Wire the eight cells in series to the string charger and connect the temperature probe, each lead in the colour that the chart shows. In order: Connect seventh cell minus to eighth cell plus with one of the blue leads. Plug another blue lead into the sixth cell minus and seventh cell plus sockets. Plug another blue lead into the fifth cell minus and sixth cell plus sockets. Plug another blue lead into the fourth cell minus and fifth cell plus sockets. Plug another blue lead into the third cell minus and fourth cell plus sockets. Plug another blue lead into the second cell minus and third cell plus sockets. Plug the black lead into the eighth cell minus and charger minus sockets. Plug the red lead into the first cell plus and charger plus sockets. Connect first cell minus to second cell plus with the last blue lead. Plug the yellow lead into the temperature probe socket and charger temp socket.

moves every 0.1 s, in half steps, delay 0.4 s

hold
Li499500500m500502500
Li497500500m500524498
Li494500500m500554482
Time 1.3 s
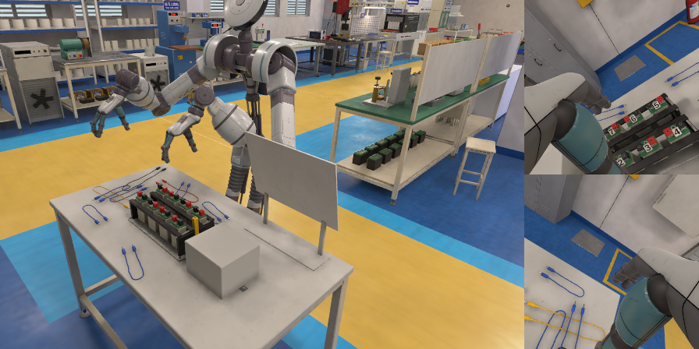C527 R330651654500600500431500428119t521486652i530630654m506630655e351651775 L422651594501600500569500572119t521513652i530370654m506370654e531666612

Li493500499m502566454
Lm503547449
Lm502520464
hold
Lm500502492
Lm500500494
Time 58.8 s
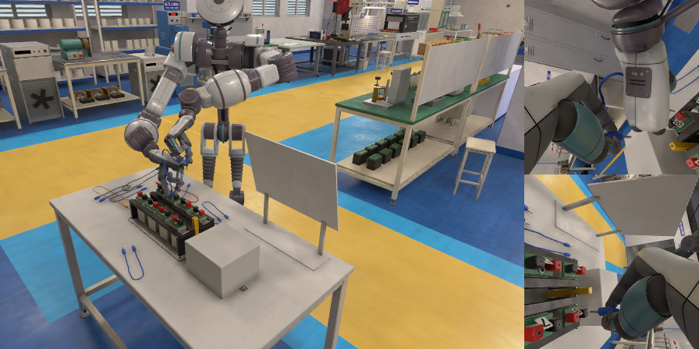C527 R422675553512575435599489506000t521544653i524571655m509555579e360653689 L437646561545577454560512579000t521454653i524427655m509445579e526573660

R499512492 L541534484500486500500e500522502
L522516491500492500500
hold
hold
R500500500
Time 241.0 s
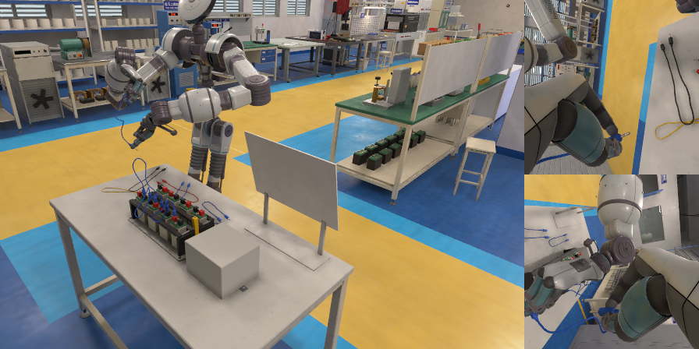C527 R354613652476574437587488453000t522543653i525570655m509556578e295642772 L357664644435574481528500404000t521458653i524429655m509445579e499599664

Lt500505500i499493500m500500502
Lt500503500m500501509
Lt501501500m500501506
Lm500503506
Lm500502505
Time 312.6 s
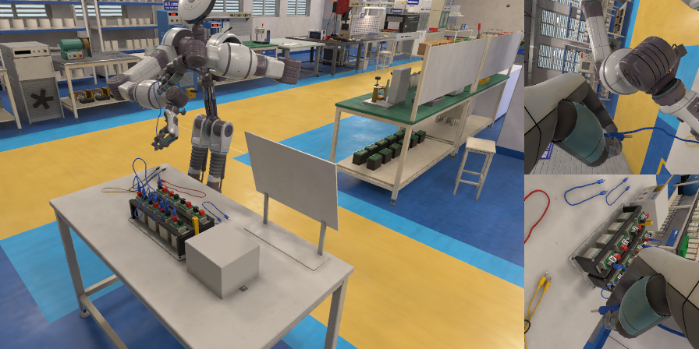C527 R382665649429566476557534425000t520546653i524573655m509554586e311620744 L392599648435573479541510409000t522456653i524429655m509444578e533579682

hold
Rm500501498
hold
hold
hold
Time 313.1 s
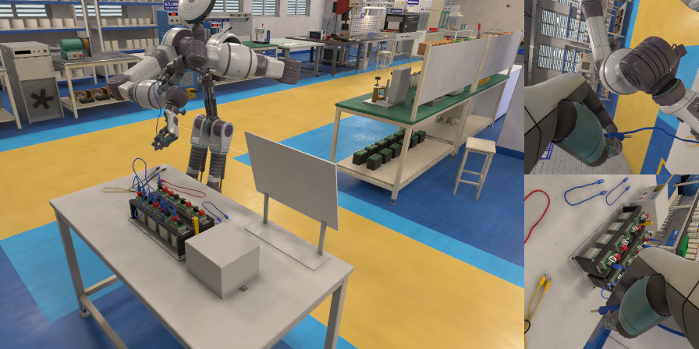C527 R382665649429566476557534425000t520546653i524573655m509554581e311620744 L392599648435573479541510409000t522456653i525429655m509444578e533579682

hold
B499502502
B496507506
R502500500 B493512512
B490518517
B488523522
B485528525
B483531529
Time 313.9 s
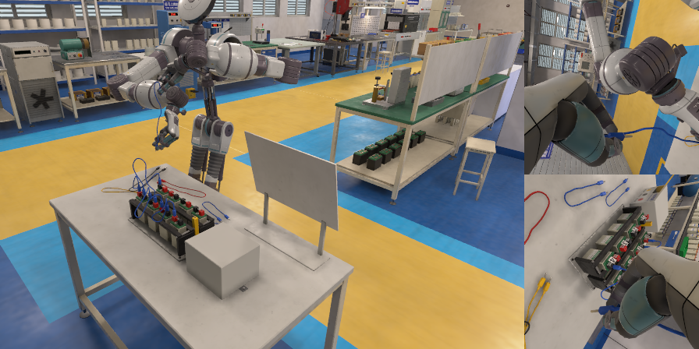C527 R382665649429567476557534425000t520546653i524573655m509555579e313620743 L392599648435573479541510410000t523456653i525429655m509444578e535579682

B481534532
B480536534
B479537534
B479537534
B479536534
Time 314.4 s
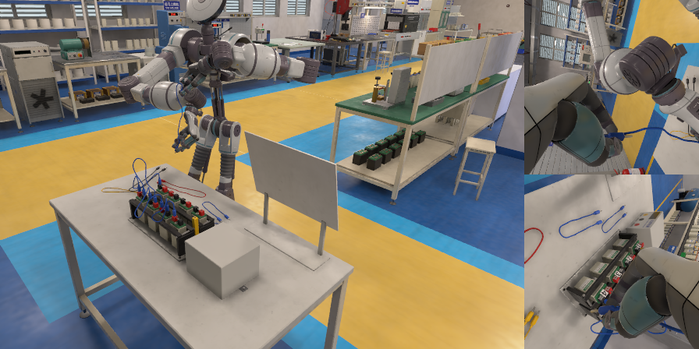C527 R407665645431567471562534429000t520546653i524573655m509555579e332620733 L417599644437573474548510413000t523456653i525429655m509444578e558579691

B480534533
R498500502 B482531530
B485528527
B487524523
B489519518
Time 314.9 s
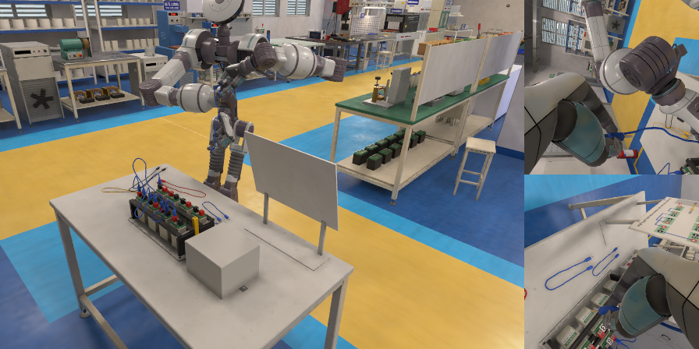C527 R453665643435566462571534439000t520546653i524573655m509555579e364620721 L463599644441573466559510420000t523456653i525429655m509444578e593579707

B492514513
B496509508
hold
hold
hold
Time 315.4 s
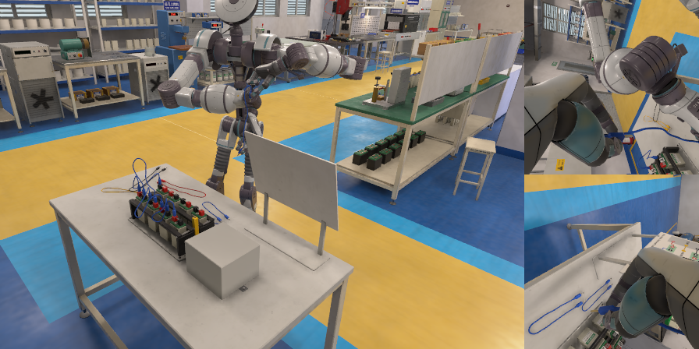C527 R484665646439566456576534445000t520546653i524573655m509555579e388620715 L494599647444573460566511426000t523456653i525429655m509444578e618579722

hold
hold
hold
Lt501489497
hold
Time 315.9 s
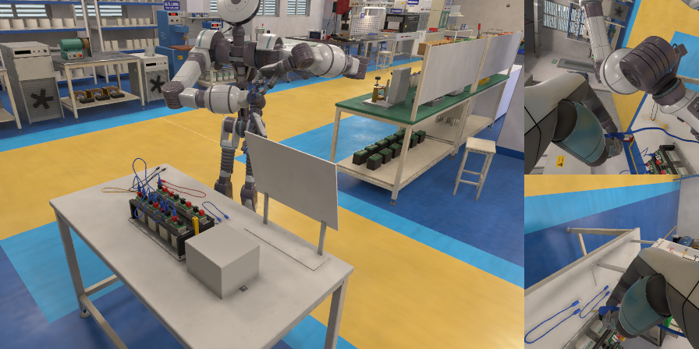C527 R488665646440566455577534446000t520546653i524573655m509555579e391621714 L498599648445573460567510427000t523456653i525429655m509444578e621579724

hold
hold
hold
hold
hold
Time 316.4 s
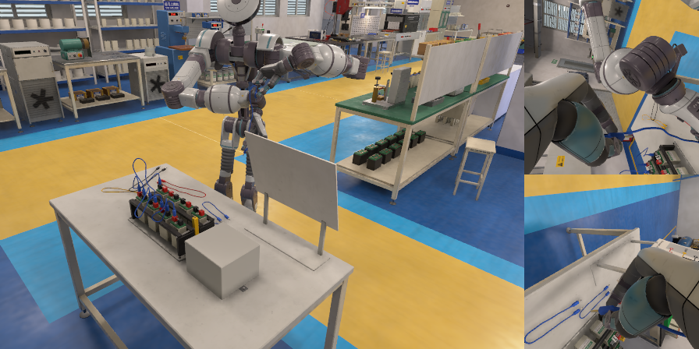C527 R488665646440566455577534447000t520546653i524573655m509555579e391620714 L498599648445573460567510427000t522456653i525429655m509444578e621579724

R487496494498502498500 L495506495
R470496485496504497500 L487514490498498500500
R442500472495508493500 L475532478498496500500
R419504464491510490500 L467550468500494500500
R404504458490512488500 L460564461500492500500
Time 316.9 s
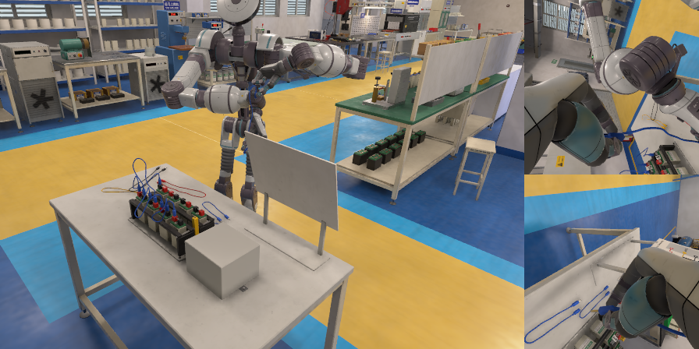C527 R488665646440566455577534446000t520546653i524573655m509555579e391620714 L498599648445573460567510427000t522456653i525429655m509444578e621579724

R398504453490514488500 L458566461498492500500
R398504453490514486500e427502535 L458566461498492500500
R398506455490514486500 L460564459498492500500
R398504455490512488500 L460566459498492500500
R398506455490512488500 L458568461498492500500e471520467
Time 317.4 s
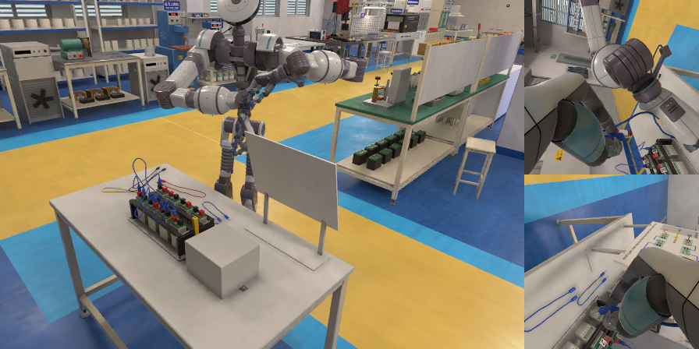C527 R473665639441568456575526439000t520546653i524573655m509555579e379622719 L492609641447573457570510430000t522456653i525429655m509444578e618582719

R398504453490514488500 L458568461498492500500e469518467
R398506455490514488500 L458564459496492499500
R398506455490514488500 L458566459498492500500
R398508455490512488500e456506535 L458568459498492500500
R400506453490512488500e460502532 L458566459498490500500
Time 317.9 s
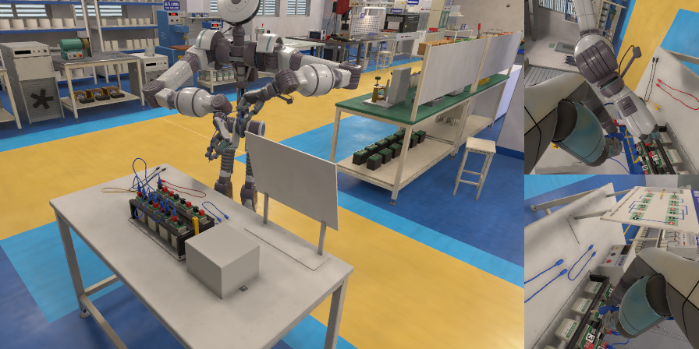C527 R446666627444571457569512429000t520546653i524573655m509555579e361624728 L481627631450573453575509434000t522456653i525429655m509444578e610588709

R404508456490514488500e469506529 L458566459498490500500
R418520458490512488500e482514525 L460566459496492499500
R431534462489510490500e490522521 L460568461496492501500
R449544467491510490500e500526514 L458568459498492502500
R460546471493508493500 L458568459498492500500
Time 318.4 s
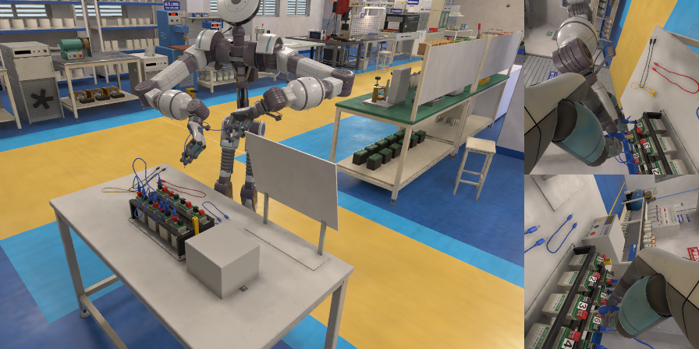C527 R420668614447574458560498420000t520546653i524573655m509555579e350625737 L470644620454573449579508439000t522456653i525429655m509444578e600595700

R473542477495504495500 L460562459498492500500e452526474
R482536485496502497500 L465558464498492500500e457522477
R491520490 L474540473498494500500
R496516497 L484530485498496500500
L493510491
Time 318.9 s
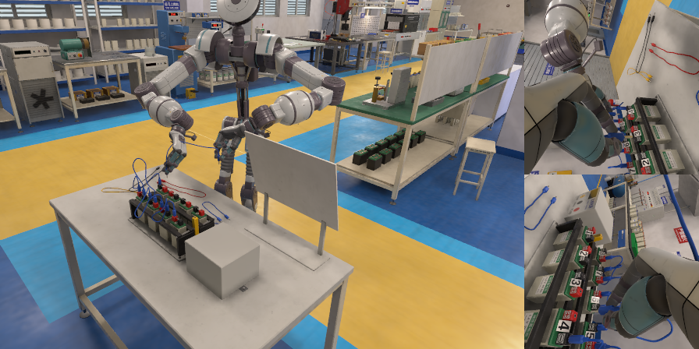C527 R404676606449576459551488415000t520546653i524573655m509555579e348630741 L460660610457572446583507444000t522456653i525429655m509444578e588604692

R502500500
hold
hold
hold
hold
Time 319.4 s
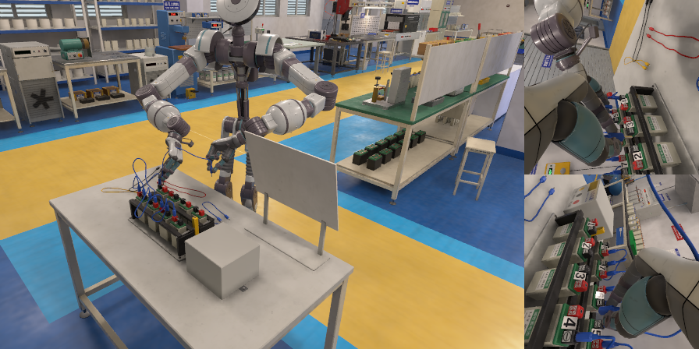C527 R400682602450575458550485415000t520546653i524573655m509555579e349633742 L453671602459571443585507448000t522456653i525429655m509444578e580609688

R500502500
L502502502
hold
Lt503488497
hold
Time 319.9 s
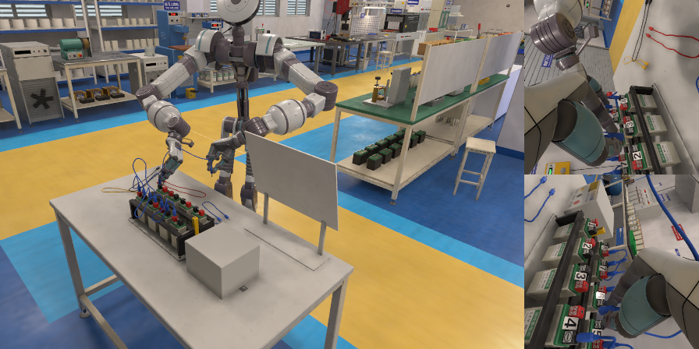C527 R400682602450575458550485415000t520546653i524573655m509555579e349633742 L453672603460571442585506448000t522456653i525429655m509444578e580609688

hold
hold
hold
hold
hold
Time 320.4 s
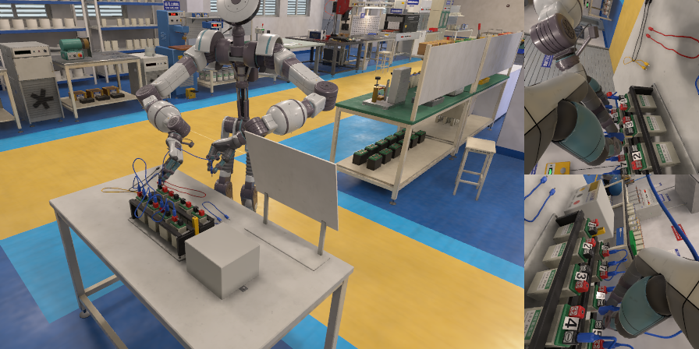C527 R400683602450575458550485415000t520546653i524573655m509555579e349633742 L454672603460571442585506448000t522456653i525429655m509444578e581609689

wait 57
R500502502
R502506502500500498500
R501510504
R501510504498500498500
R501508504498500498500t502513496i502486495
R502506502
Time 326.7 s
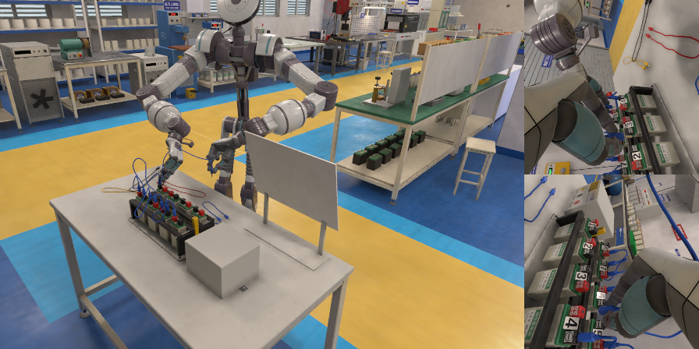C527 R400683602450576458550485415000t520546653i524573655m509555579e349633742 L454672603460571442585506448000t522456653i525429655m509444578e580609689

R500504500
R498506498
R499508496
R499506496
R498506498 Lt504488496
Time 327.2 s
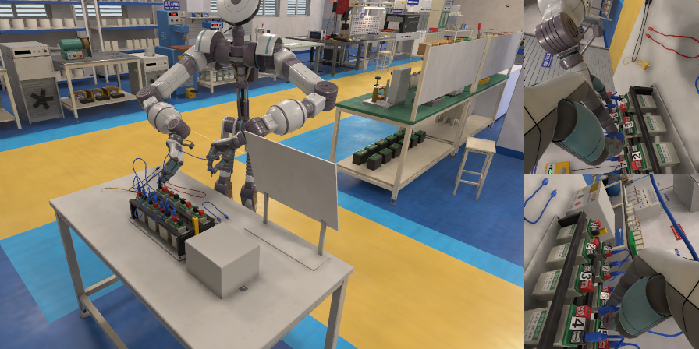C527 R401685603451576457550484415000t519546653i524572655m509555579e349635743 L453672603460571442585506448000t522456653i525429655m509444578e580609689

R498506500
R500508500
R500506500
R500506500
hold
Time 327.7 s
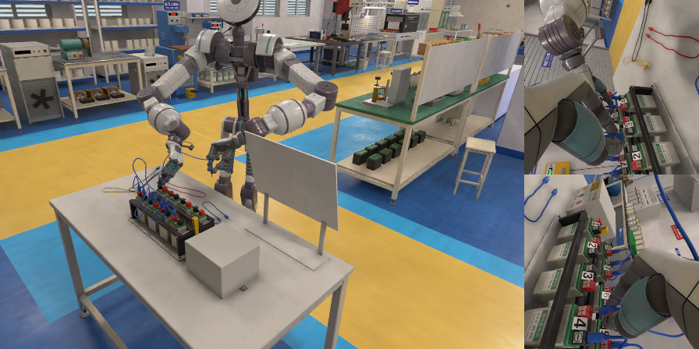C527 R400687602451576457550484415000t519546653i524572655m509555579e350635743 L454672603460571442585506448000t523456653i525429655m509444578e580609689

Rt504514496
hold
hold
hold
hold
hold
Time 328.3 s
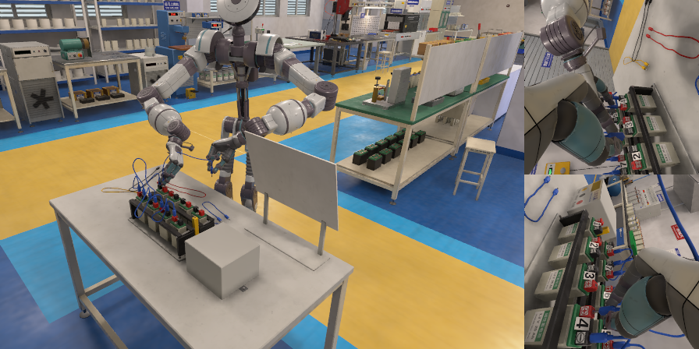C527 R400687603451576457550484415000t519546653i524572655m509555579e350636743 L454672603460571442585506448000t523456653i525429655m509444578e580609689

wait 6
Lt502488496
hold
hold
Rt505514496
hold
hold
hold
hold
hold
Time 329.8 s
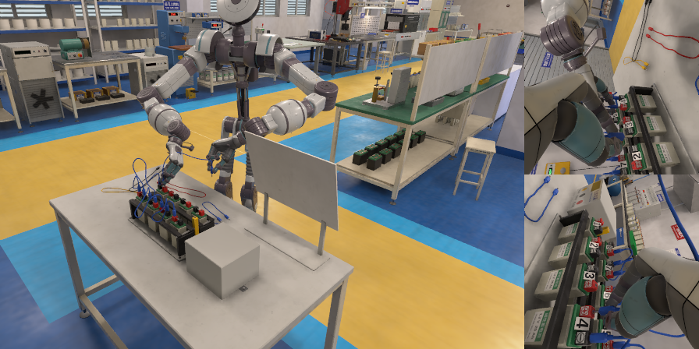C527 R400687603451576457550484415000t519546653i524572655m509555579e350636743 L454672603460571442585506448000t523456653i525429655m509444578e580609689

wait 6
R500506502t506518494i503484494
R499510504498500502500t507527490i505475490m500500501
R499516504t507531487i505472487
R497522506498500502500i503470487m500501500
R495520505t505529488i498471487
R493524505i502471487
R491524503
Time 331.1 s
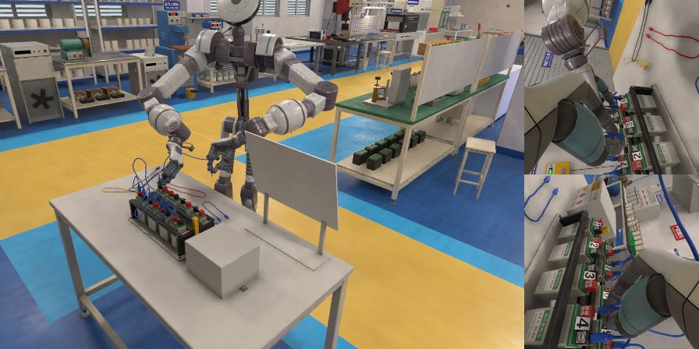C527 R401688603451575456550483415000t521547653i530572655m509555579e350636743 L454672603460571442585506448000t523456653i525429655m509444578e580609689

R491524505
R493520503
hold
hold
hold
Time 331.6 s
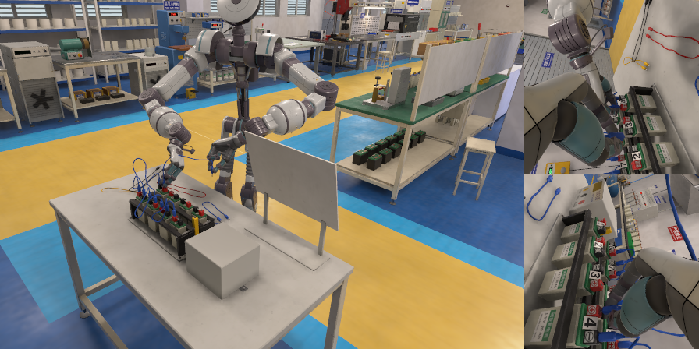C527 R401691604451575455550482415000t514550652i525573655m509556579e351639745 L454672603460571442585506448000t523456653i525429655m509444578e580609689

R496504499
R498498500t508520493i503476491
R498498500t503507498i501492498 Lt501488496
R498498500t499500500i500501500
Rt500500499
Ri500501500
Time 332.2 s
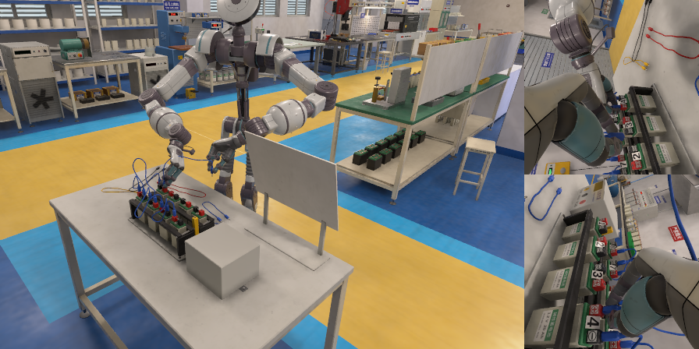C527 R401692604451575455550482415000t514550652i525574655m509556579e351639745 L454672603460571442585506448000t523456653i525429655m509444578e580609689

Rt500500499 L500502500
Rt500498500i500502499
Rt503491501i499506499m500499504
Rt505490501i498506499m500500507
Rt506489502i498503500m500500507
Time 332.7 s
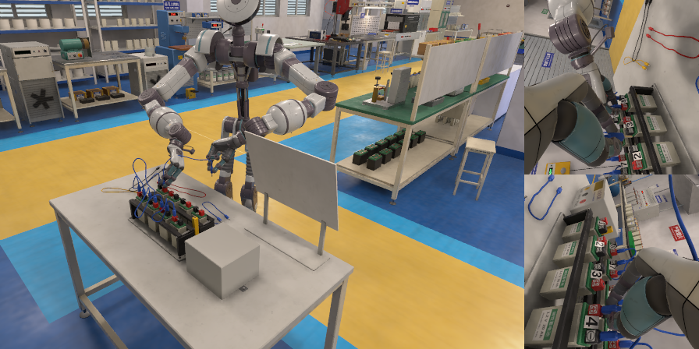C527 R401691604450575456550483415000t514548652i525576656m509556579e351639745 L454672603460571442585506448000t522456653i525429655m509444578e581609689

R500504502t506491501i499499500m500500507
R503502505t504492501i500497500m500500503
R507498509t503494501i500497500m500500503
R515490517m500500502e495494503
R526482525t500496501 L498500500
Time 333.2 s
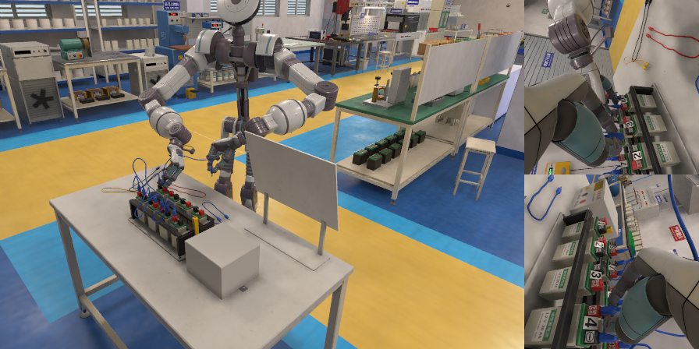C527 R401691603450575456550483415006t518542652i524582655m509556584e351639744 L454672603460571442585506448000t522456653i525429655m509444578e581609689

R535462532t498501500m500500502 L486498498
R536452540t497504500 L468500497
R515438543m500499502 L439496490502498498500
R487432544 L412492483e431494462
R450436546e440464533 L394492480e416494458
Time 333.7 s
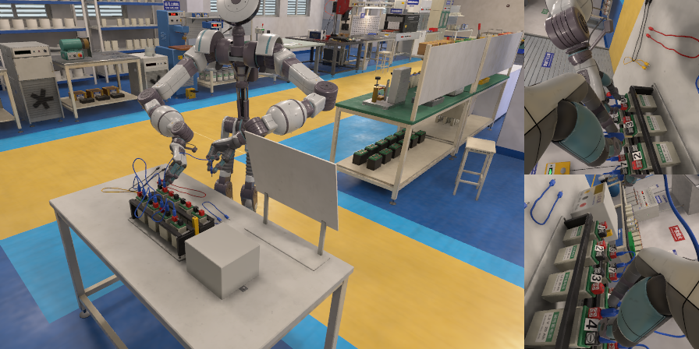C527 R403689606450575456550483415013t524534653i523579655m509555590e350638745 L453672603460571442585506448000t522456653i525429655m509444578e580609689

R427440549e430458543 L392496478e411498461
R420444545e431458549 L407506473502498500500e414508468
R426448543 L428520468e419516476
R446460532 L453538464
R466472519 L467548464
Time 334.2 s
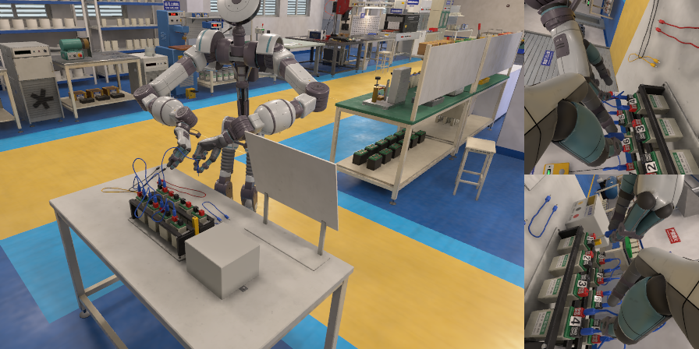C527 R405673618450574455550483415008t521537653i523579655m509555593e342634750 L436670599460572443586507449000t522456653i525429655m509444578e566609681

R485488508 L481546468
L486536477
L492522485
L497514493
L500506498
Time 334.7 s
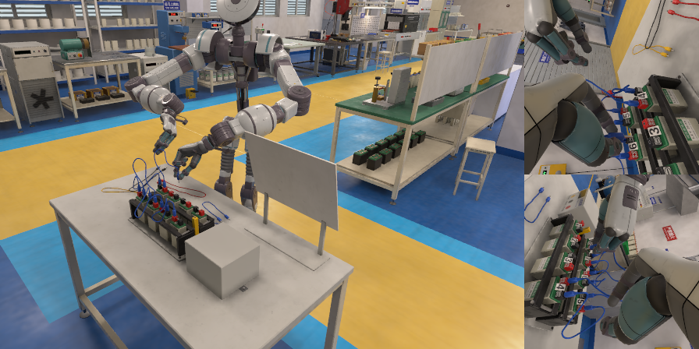C527 R389662627451575455550483415008t521537653i523579655m509554593e328626761 L419675592461573444586507449000t522456653i525429655m509444578e546614676

hold
hold
hold
hold
L500502500
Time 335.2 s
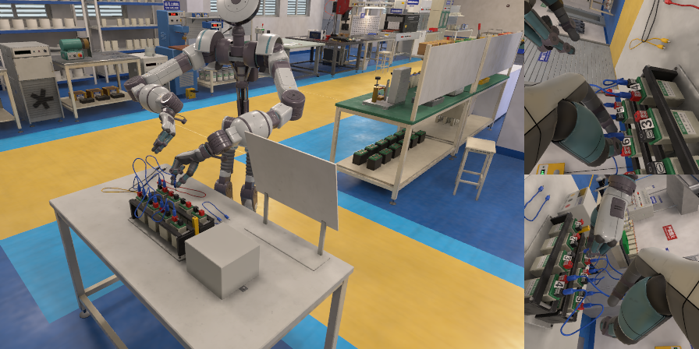C527 R388661628450575456550483415008t521537653i523579655m509554593e327625761 L417683588461572444586507449000t522456653i525429655m509444578e540618676

L502506500
L502512502
L504516503
L502514502
L502510500
L498506500
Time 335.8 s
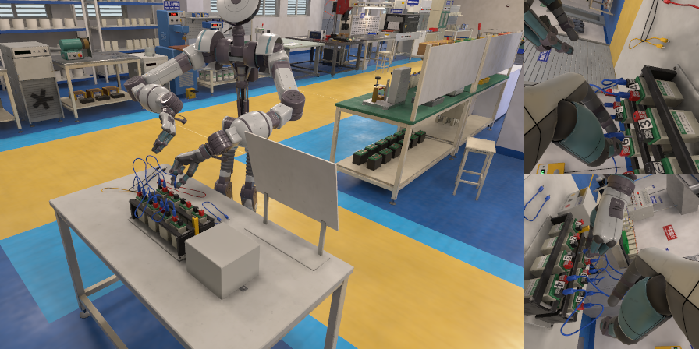C527 R388661628450575456550483415008t521537653i523579655m509554593e327625761 L417684588461572443586507449000t522456653i525429655m509444578e540619676

L496506497e492496497
L494506499
L496506497
L498508500
L500508498
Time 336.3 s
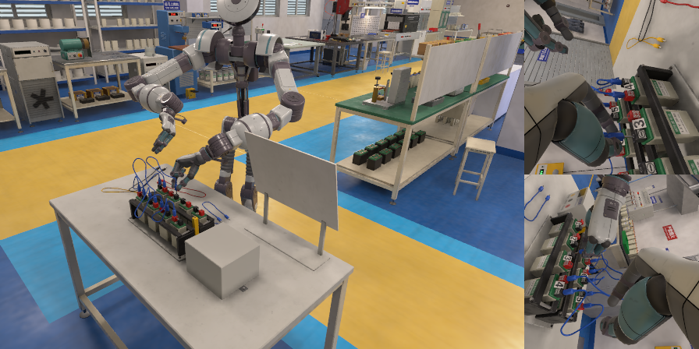C527 R388661627450575456550483415008t521537653i523579655m509554593e327625761 L417686588461572443586507450000t522456653i525429655m509444578e540621677

L502506498
L502508500
hold
hold
hold
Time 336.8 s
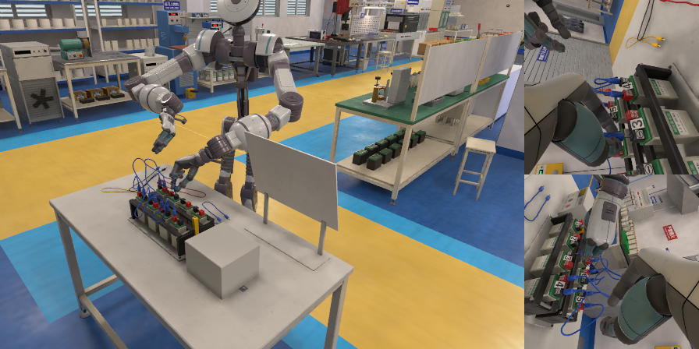C527 R388661628450575456550483415008t521537653i523579655m509554593e327625761 L416688588461572443586507449000t522456653i525429655m509444578e538621677

hold
L502506498t504481494i503519493m500500501
L504510499500500502500t505473489i505527488
L504514499t505472489
L505520497i505528488
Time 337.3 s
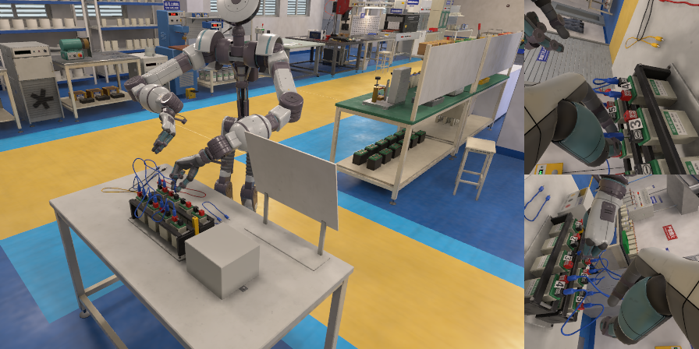C527 R388661628450575456550483415008t521537653i523579655m509554593e327625761 L416689588461572443586507449000t521456653i524429655m509444578e538621677

L505522497
L505524497m500500499
L507526497
L505524495t507474490i504530487
hold
